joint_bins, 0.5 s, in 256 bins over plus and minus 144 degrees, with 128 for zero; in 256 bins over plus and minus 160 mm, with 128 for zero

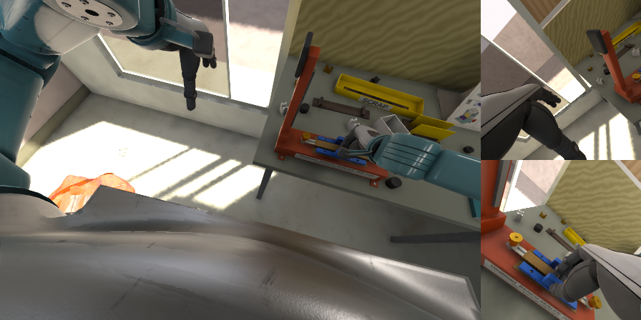R joints 67 59 -90 127 23 -73 89, 444 -231 884, 4 3 -100, 99 -14 3, 8, tips 15 33 124, 24 55 126, 7 57 125. L joints 81 41 -53 142 63 -116 81, 387 158 1107, 0 0 -100, -100 0 0, 96, tips 15 12 123, 21 -106 124, 4 -106 125. Torso joints 326. Base. Camera 121 14 1360, 42 10 -90, 24 -97 0

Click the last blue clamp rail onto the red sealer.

127 128 128 127 127 128 128 0 129 144 121 126 119 124 128 120 124 128 128 128 128 128 128 128 255 128 128 128 128 128 128 128 128 128 128 128 128 128
